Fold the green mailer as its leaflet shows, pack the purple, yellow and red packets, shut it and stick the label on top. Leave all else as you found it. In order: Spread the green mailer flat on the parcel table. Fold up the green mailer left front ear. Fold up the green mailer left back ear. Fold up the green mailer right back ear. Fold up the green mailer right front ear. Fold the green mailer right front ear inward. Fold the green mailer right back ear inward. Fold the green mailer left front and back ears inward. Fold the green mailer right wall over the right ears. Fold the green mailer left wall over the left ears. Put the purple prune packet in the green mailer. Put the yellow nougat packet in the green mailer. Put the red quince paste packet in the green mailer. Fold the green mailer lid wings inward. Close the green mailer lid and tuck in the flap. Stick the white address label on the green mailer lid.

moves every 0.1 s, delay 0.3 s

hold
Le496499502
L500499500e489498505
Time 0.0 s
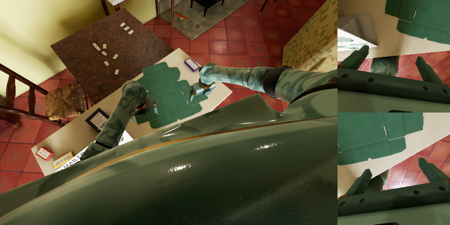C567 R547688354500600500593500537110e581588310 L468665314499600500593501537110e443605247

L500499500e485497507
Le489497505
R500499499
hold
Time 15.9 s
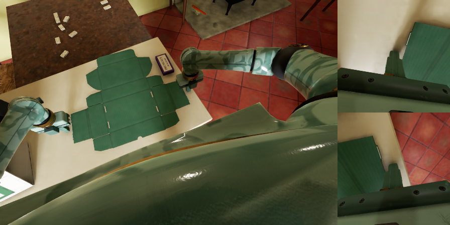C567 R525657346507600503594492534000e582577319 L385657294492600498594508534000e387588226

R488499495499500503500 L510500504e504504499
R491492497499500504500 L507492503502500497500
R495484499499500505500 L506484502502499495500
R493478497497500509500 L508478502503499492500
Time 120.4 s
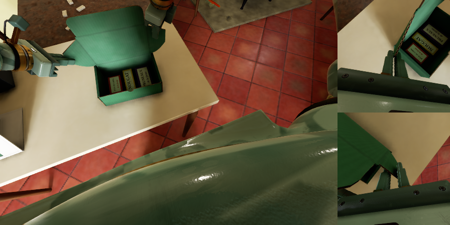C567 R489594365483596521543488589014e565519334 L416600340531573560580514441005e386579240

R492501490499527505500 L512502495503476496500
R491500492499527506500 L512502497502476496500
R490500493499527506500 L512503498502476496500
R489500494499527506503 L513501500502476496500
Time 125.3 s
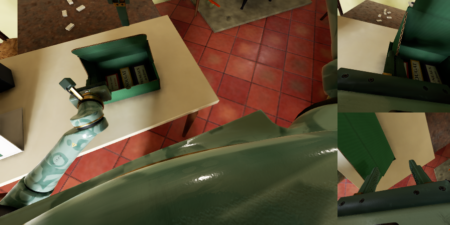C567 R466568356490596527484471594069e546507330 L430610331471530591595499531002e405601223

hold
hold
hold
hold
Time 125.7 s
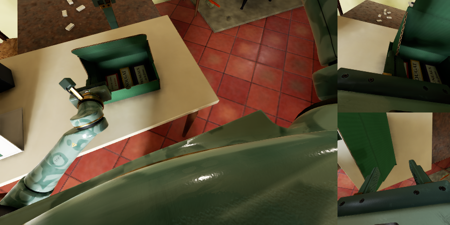C567 R459568354492597524468474591069e535509329 L430610332471530591595498531002e405601223

R501503496
R503507492499501500500 L500499500501500500500
R505511486
R507514483499502499500
R507516482498502499500
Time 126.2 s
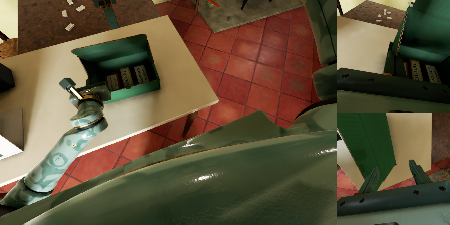C567 R460568353491597525469474591069e536510329 L430610332471530591595498531002e405601223

R506518483497501499500
R505520486495500498500
R504523489493500497500
R503527493492500497500
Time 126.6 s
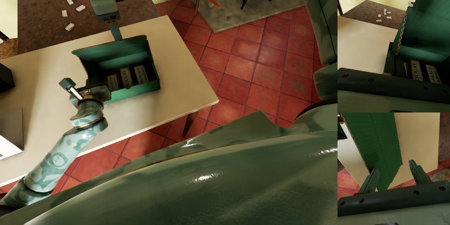C567 R462574347493597523471476593069e537510330 L430610332471530591595498531002e405601223

R501528497492500497500
R500526501493500498500
R499524504494500498500
R499519505496500498500
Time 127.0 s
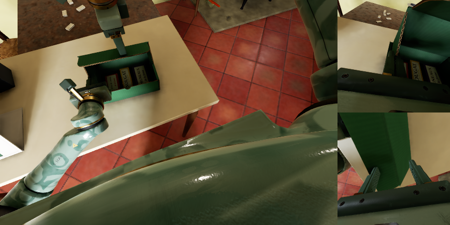C567 R463583342496599514470486594069e537515331 L430610332471529591595499531002e405601223

R499514504498500499500
R499511504499500500500
R499511505500500500491
R499510505
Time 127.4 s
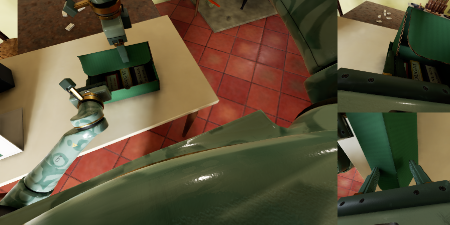C567 R463592343499600504470496595069e534523332 L430610332471529591595498531002e405601223

R499507504503500501490
R500505501504500501500 L501498499
R501504499503500501490
hold
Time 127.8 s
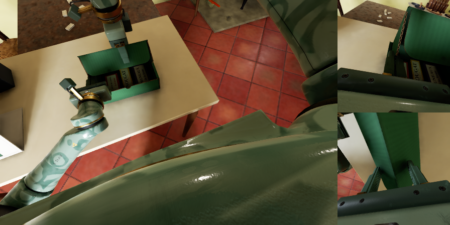C567 R463595345499600502470498595060e533526332 L430610332470530591595499531002e405601223

hold
hold
R500503500503500501495
R499502501505500502500
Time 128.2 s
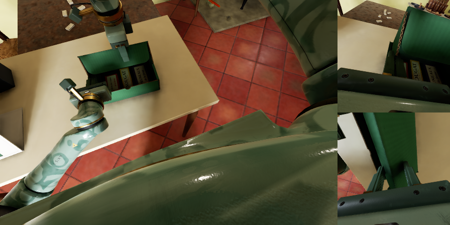C567 R462596345498600506470493595043e533525332 L430610332471530591595498531002e405601223

R499501500504500501500
L501499500500500500513
hold
R500501500
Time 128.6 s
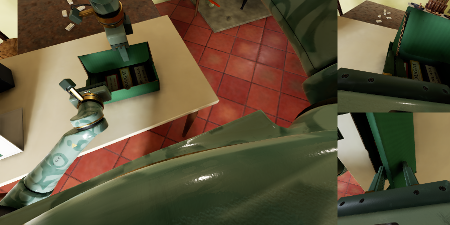C567 R462596345496599510471489595038e534525332 L430610331471530591595498531002e405601223

L500500499
L500500498
L502499492
L505498484
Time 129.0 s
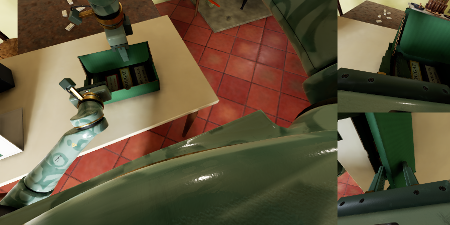C567 R462596345496599512471488595038e534525332 L430610332471530591595498531015e405601223

L504496475498502500500
R500501500 L499495472495504499500
R501504498504500501500e502496500 L486494476489508498500e466478484
R502508495507500502500 L477493482483512497500e452463492
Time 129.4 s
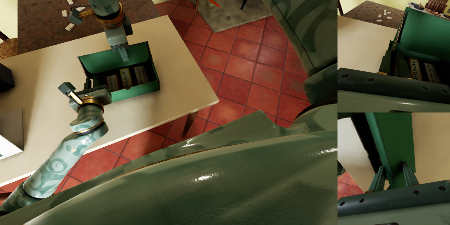C567 R462596345496599512471488595038e534525332 L431609327472530591595498530015e405601220

R503513492511500503500 L477488485478511496500e454459502
R504516489514500504500 L483485485475509496500e465464511
R505519488516499505500 L490483485474506496500e475470520
R504519489516499505500 L494482485474505497500e481473527
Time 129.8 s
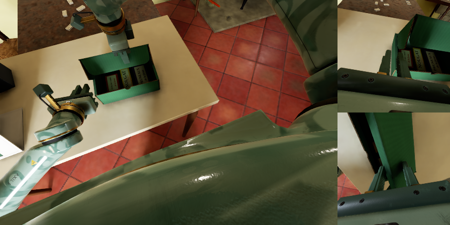C567 R463598344494598519472481594039e535524332 L425607317484547587598500518015e393593214

R503520490516500505500 L495482484473504498500
R503519491516500505500 L495482484473504498500
R502516493513500504500 L496481484473504497500
R501512495509499503500 L496481485474504498500
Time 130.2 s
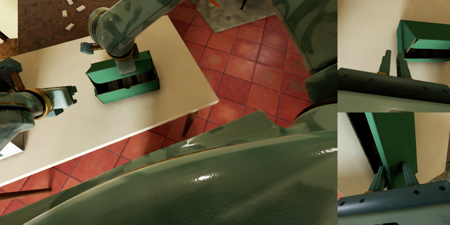C567 R464606340488590541473457586039e534523332 L421600311493576565599500510015e381580221

L496483487477503498500
R501502499501500500500 L497487490482502499500
L498492494490501499500
hold
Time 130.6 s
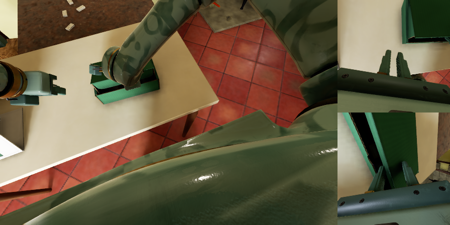C567 R465612337482581556476441577039e530527331 L418593304498594533600501505015e376567233

hold
hold
R500501498495499499500
R500503495490499497503
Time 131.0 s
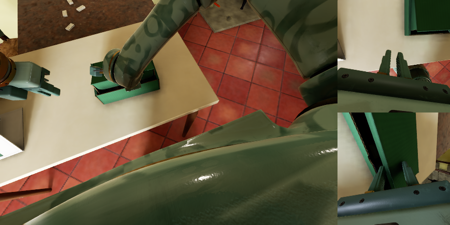C567 R465612337483581556476441577039e529528331 L418590302499598521600500504015e374560238

R501505491484499495500
R502508488481499494517
R503510488482500494500
R503512490485500495511
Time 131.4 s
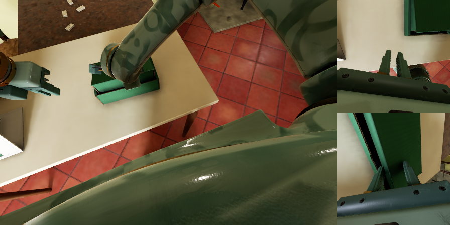C567 R465612336485586548474449582043e531527331 L417590302499598521600500504015e374560238

R502513493490500497500
R502513495494500498500
R501512497496500499500
R501511499498500499500
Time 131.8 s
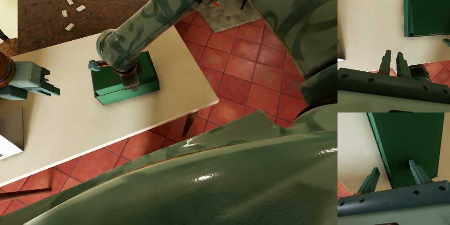C567 R466617331491596526471472591071e533530332 L418590302499598521600500504015e374560238

R500508500
R500505500
R500505499499500500500
hold
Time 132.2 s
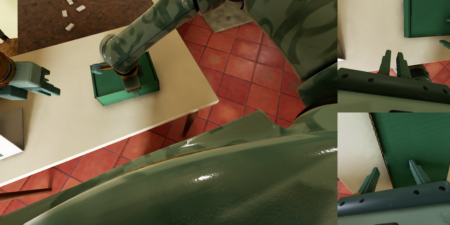C567 R466621330493597522470477593071e532534332 L418590302499598521600500504015e374560238

hold
R501491499
R501476502499499501494 L500499500
R500463514505497509500
R501462525511494517491
